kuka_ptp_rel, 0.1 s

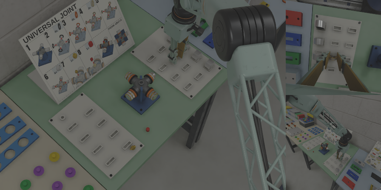R joints 37 63 66 0 50 -37, 824 -592 40, 0 0 -100, 0 100 0, 31. Torso joints 166. Base. Camera 293 255 1359, 33 -40 -86, -74 -68 3

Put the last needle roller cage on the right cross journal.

PTP_REL {A1 0.00, A2 -0.16, A3 0.04, A4 0.00, A5 0.12, A6 0.00}
GRIP(22.3)
